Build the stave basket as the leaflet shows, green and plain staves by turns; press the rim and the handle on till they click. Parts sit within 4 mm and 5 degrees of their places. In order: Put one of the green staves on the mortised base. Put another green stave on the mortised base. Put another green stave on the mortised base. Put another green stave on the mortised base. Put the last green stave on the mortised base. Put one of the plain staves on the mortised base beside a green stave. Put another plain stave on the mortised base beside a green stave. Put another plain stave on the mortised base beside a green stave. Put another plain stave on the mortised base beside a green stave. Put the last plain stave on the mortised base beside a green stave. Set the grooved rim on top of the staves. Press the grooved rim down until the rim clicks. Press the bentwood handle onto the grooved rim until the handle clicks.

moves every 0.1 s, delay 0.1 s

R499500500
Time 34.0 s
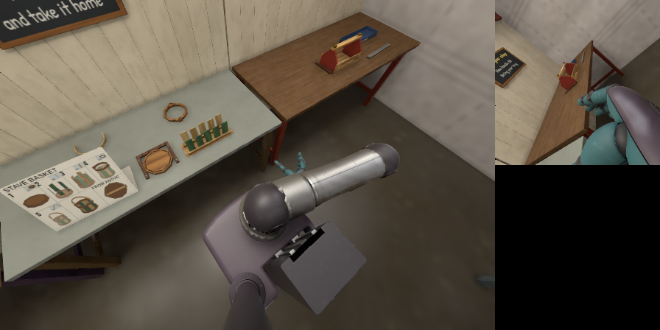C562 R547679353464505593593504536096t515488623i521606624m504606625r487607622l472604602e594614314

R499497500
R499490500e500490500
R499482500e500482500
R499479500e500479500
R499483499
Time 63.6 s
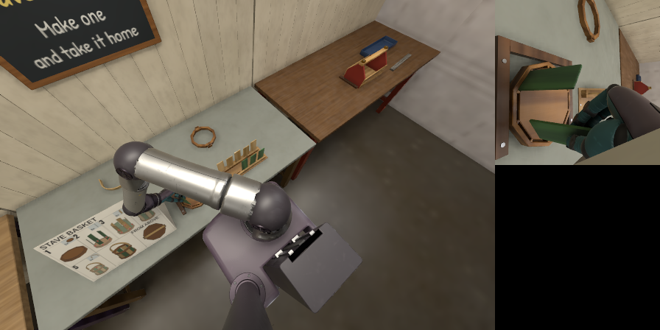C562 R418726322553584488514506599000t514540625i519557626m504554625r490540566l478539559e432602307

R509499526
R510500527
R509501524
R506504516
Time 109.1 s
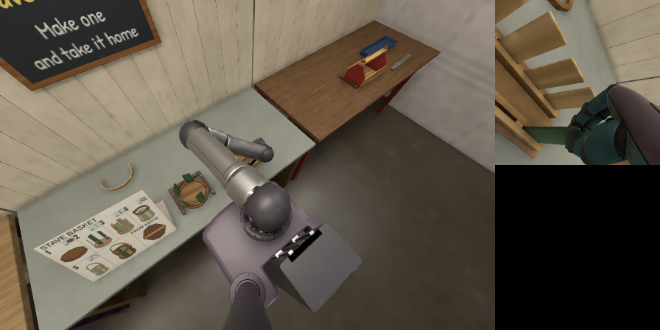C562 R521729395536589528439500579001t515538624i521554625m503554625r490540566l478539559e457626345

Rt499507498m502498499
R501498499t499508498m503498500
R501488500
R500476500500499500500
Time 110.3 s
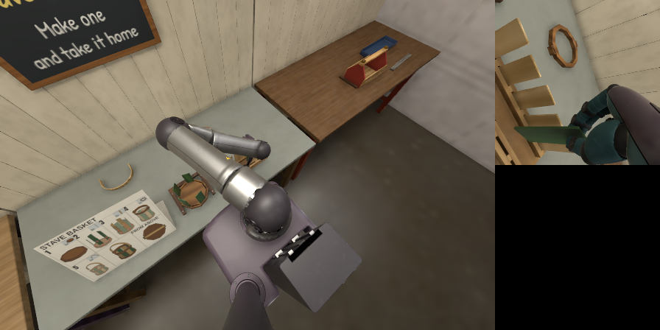C562 R501708384523589539415499553000t515540625i521555625m506555626r490540566l478539559e447612335

R448483468500477502500
R448483468500477501500
R448482468499477501500
R448482468499477501500e482480458
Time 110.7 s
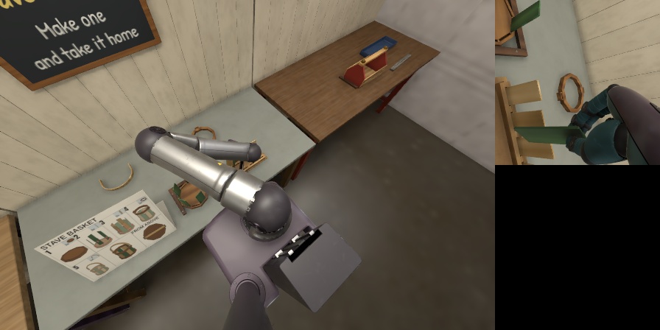C562 R482702373510589544404498527000t515540625i521555625m506555626r490540566l478539559e438607322

R448482469500477502500e484482457
R448482469500477502500e486482455
R449482469500478501500e490480455
R449482469500478501500e493480455
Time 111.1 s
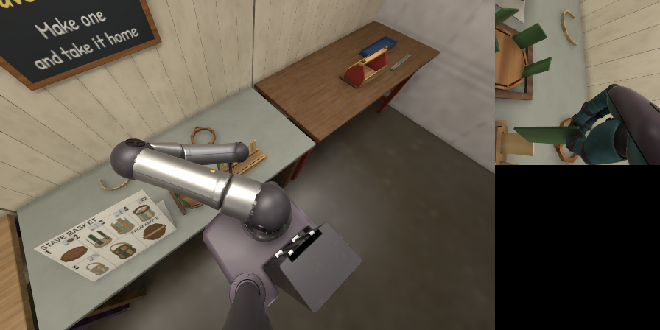C562 R462695362496589545400496499000t515540625i521555625m506555626r490540566l478539559e432600306

R450484470500477501500e495480458
R453489472500477502500e497487466
R465508479500479502500e497507485
R480528488500481501500e496527503
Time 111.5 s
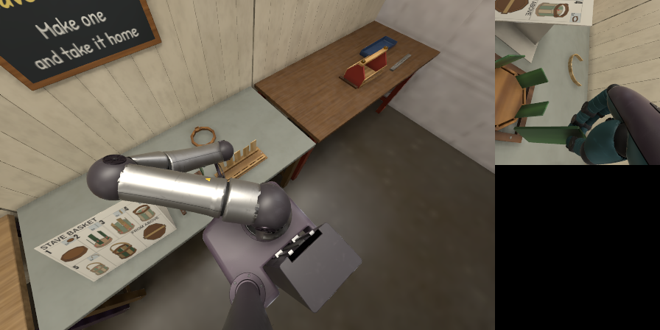C562 R443691351483589542404495471000t515540625i521555625m506555626r490540566l478539559e430593291

R492545495499483501500e496543518
R499551499499485501500e499550524
R502554499500486501500
R503553500500486501500
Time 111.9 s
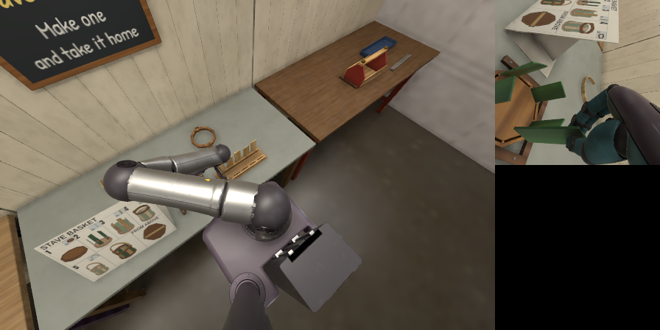C562 R439709349473589536414494450000t515540625i521555625m506555626r490540566l478539559e429610296

R503546500500488501500
R503536500500490501500e505535511
R502521499
R502509499
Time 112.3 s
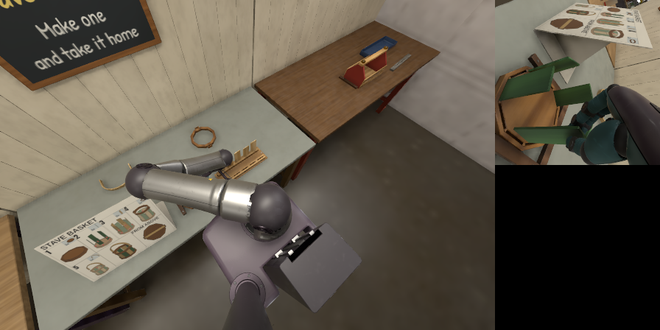C562 R439722349468589533421494439000t515540625i521555625m506555626r490540566l478539559e430621301

hold
hold
R502502501502501501500
R502504501504502501500
R502504500503502501500
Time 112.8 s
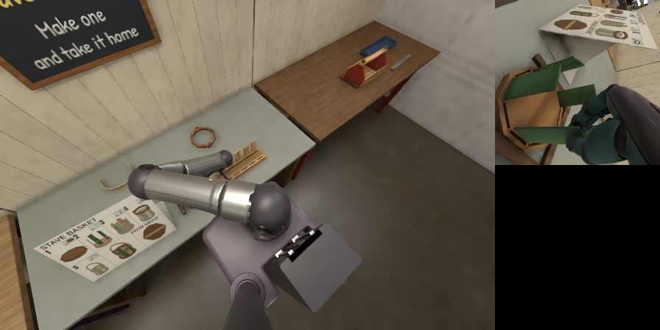C562 R439724349467588534421494439000t515540625i521555625m506555626r490540566l478539559e430624301

R502503500
R502503500
R501505500
R501506500
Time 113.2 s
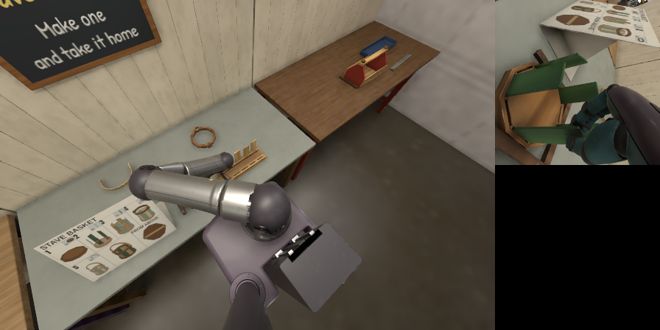C562 R440725349467587536420495440000t515540625i521555625m506555626r490540566l478539559e431625301

R501507500
R501508500
R501508499
R501506499
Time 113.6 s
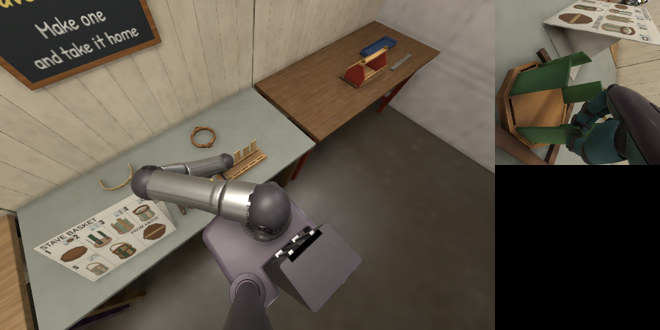C562 R439728349467588536420495440000t515540625i521555625m506555626r490540566l478539559e431626302

hold
R502501500
hold
hold
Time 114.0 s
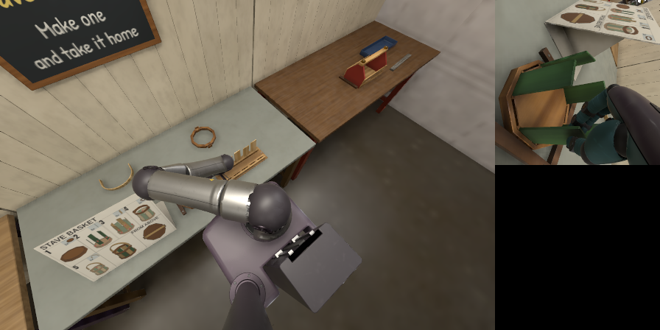C562 R439729349467587536420495440000t514540624i521555625m506555626r490540566l478539559e431627302

Rt499500500i500499500m499500500
R501498500t501500500i500500501m500499500
R501488500t500498500i500502500m500502500
R501476500500502500500t501496500i499504500m500504500
